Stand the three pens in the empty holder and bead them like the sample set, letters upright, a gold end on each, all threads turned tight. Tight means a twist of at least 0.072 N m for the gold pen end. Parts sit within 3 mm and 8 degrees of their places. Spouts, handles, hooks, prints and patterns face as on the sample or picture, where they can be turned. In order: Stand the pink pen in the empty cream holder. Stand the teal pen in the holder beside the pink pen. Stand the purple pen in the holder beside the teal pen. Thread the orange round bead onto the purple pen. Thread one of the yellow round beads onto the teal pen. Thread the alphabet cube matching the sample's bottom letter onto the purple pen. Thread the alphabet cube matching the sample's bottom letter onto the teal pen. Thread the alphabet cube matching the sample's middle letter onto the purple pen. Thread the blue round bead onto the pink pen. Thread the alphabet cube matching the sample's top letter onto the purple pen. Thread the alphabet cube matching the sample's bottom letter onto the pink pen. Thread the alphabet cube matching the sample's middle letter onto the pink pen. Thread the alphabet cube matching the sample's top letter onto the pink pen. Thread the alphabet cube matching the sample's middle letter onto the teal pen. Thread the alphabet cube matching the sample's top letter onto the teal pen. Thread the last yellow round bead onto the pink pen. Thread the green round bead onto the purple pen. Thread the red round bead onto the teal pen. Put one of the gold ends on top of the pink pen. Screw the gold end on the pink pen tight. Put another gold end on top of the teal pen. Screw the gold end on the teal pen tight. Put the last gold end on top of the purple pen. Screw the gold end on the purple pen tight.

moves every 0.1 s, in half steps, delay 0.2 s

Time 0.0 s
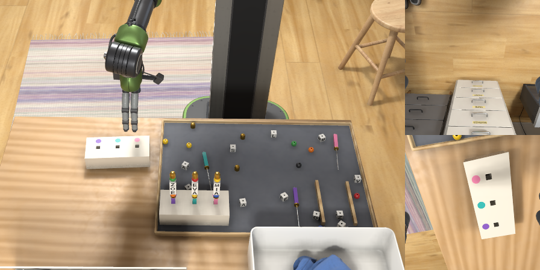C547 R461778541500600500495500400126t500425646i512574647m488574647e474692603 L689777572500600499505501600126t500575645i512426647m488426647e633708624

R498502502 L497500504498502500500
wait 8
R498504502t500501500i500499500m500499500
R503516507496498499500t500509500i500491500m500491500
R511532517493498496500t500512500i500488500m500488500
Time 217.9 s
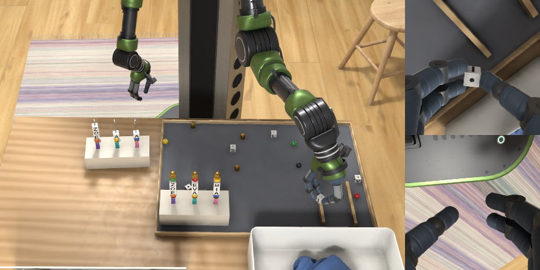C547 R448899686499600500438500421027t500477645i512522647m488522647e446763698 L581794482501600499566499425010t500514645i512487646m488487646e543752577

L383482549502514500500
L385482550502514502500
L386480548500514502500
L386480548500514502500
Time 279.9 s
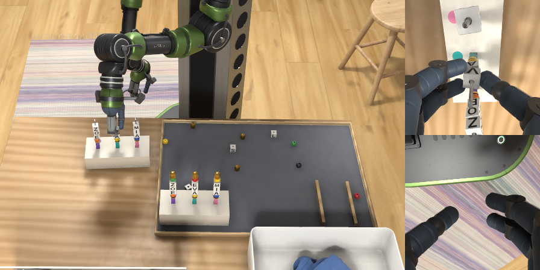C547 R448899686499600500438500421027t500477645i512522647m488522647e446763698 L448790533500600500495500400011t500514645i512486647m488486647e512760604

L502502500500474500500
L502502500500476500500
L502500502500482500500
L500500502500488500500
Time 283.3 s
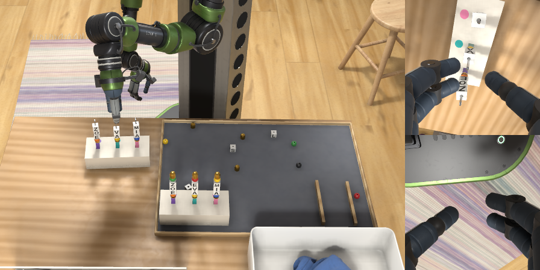C547 R448899686499600500438500421027t500477645i512522647m488522647e446763698 L450773532499600500522500402025t500521645i512479647m488480647e505758599

L604538442500462498500
L604540442500462500500
L604542442500462500500
L604542444498464500500
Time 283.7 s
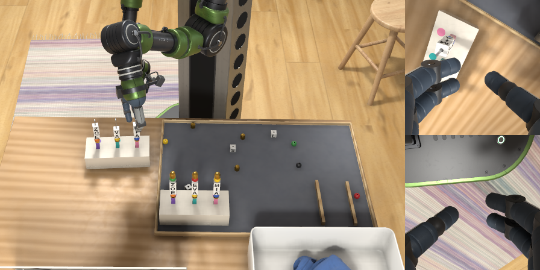C547 R448899686499600500438500421027t500477645i512522647m488522647e446763698 L466774522500600500543501410024t500521645i512480647m488480647e509758596

L602542444498464498500
L597552447498464498500
L588562449498464498500
L569580463498464500500
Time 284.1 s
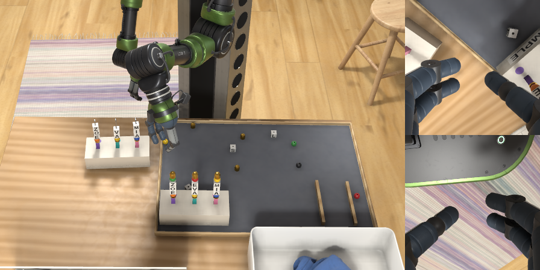C547 R448899686499600500438500421027t500477645i512522647m488522647e446763698 L485782511499600500563501422024t500521645i512480647m488480647e515759594

L546588475498468500500
L525580489500476500500
L511560496500486500500
L504534501
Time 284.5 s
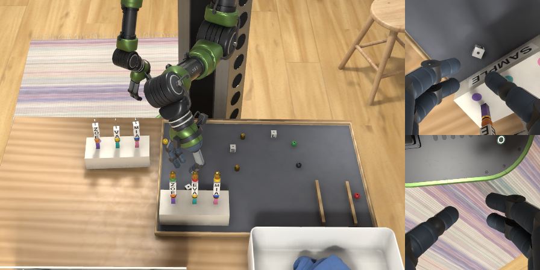C547 R448899686499600500438500421027t500477645i512522647m488522647e446763698 L498795503500600500578500438024t500521645i512480647m488480647e518758592

L502514502498498500500
hold
hold
hold
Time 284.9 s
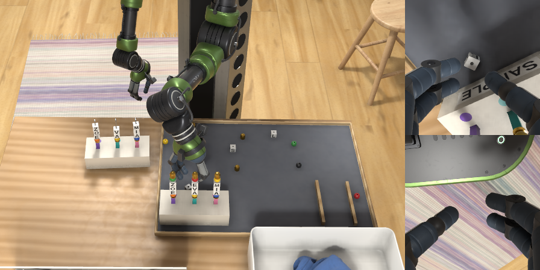C547 R448899686499600500438500421027t500477645i512522647m488522647e446763698 L499803502500600500582501443024t500521645i512480647m488480647e518758592

hold
L498518500t500499499i500502499m500502499
L498534500500500498500t500495499i500505499m500505499
L498546502t500499500i500502500m500502500
L500548502t500497499i500503499m500503499
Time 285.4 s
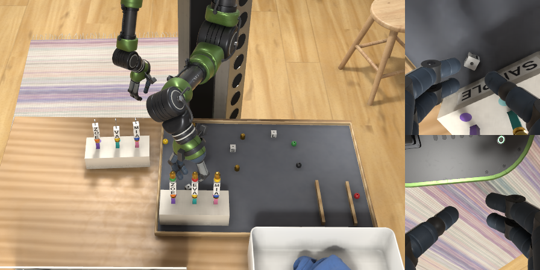C547 R448899686499600500438500421027t500477645i512522647m488522647e446763698 L499804502500600500582500443024t500521645i512480647m488480647e518758592

L500542502t500501501i500499500m500498500
L500530502t500501501
L500516502i500498501
hold
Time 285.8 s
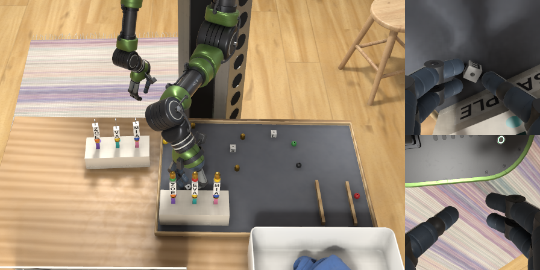C547 R448899686499600500438500421027t500477645i512522647m488522647e446763698 L499812502501600500582500443018t500518644i512483646m488483646e518758592

hold
Lt500496500i500504500m500503500
Lt500495500i500505500m500504500
Lt500495500i500505500
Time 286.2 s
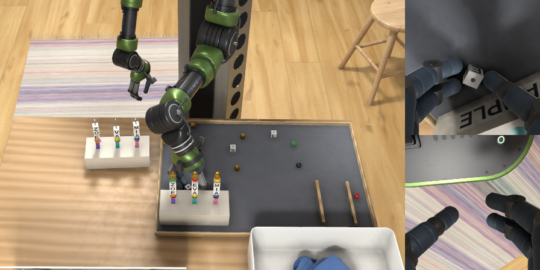C547 R448899686499600500438500421027t500477645i512522647m488522647e446763698 L499814502501600500582500443021t500520646i512481647m488481646e518758592

Lt500495500i500505500m500504500
Lt500495500i500505500m500504500
Lt500500499i500501500m500504501
Lt500500499m500504500
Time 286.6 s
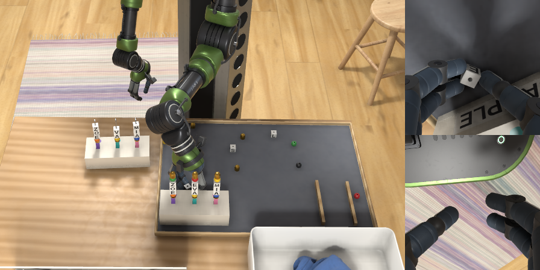C547 R448899686499600500438500421027t500477645i512522647m488522647e446763698 L499814502501600500582500443012t500515646i512486647m488485646e518758592

Lm500505500
Lm500506499
hold
Lm500506499
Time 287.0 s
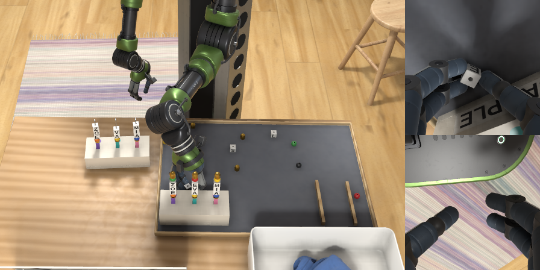C547 R448899686499600500438500421027t500477645i512522647m488522647e446763698 L499814502501600500582500443011t500515645i512486647m488489647e518758592

Lt500497499i500504498m500501499
Lt500494498i500506498m500502499
Lt500491496i500509497m500503498
Lt500494498i500506498m500502499
